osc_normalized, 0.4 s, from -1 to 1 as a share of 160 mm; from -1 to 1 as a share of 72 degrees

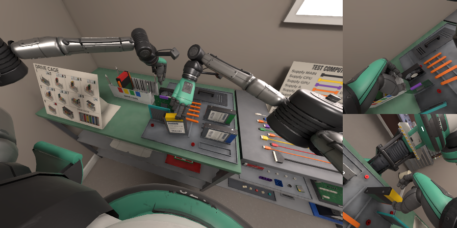R 407 82 189, -3 27 -96, -100 -9 0, 44, tips 15 17 125, 24 76 126, 7 77 125, -10 40 66, -21 39 59. L 542 208 235, 0 0 -100, -100 0 0, 8, tips 15 -30 125, 15 -64 126, 7 -43 74, -10 -40 66, -21 -39 59. Base. Head 17 49. Camera 88 23 561, 61 19 -77, 28 -96 -1

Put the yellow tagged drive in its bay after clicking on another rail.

[0.001, 0.033, -0.012, -0.018, 0.001, 0.011, 0.07, 0.000, 0.000, 0.000, 0.000, 0.000, 0.000, 0.000, 0.000, 0.000, 0.000, 0.000, 0.000, 0.000, 0.000, 0.000, 0.000, 0.000, 0.000, 0.000, 0.000, 0.000, 0.83, 0.000, 0.000, 0.000, 0.000, 0.000, 0.000, 0.000, 0.000, 0.000, 0.000, 0.000, 0.000, 0.000, 0.000, 0.000, 0.000, 0.000, 0.000, 0.000, 0.000]
